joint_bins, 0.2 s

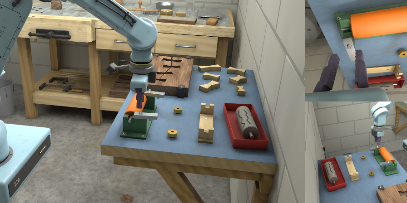R joints 0 24 22 105 -27 62 6, 510 137 112, 0 0 -100, -7 100 0, 33. Torso joints 460. Camera 683 -867 571, -12 90 -42, 99 15 3

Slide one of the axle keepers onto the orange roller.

128 129 128 129 129 125 130 106 128
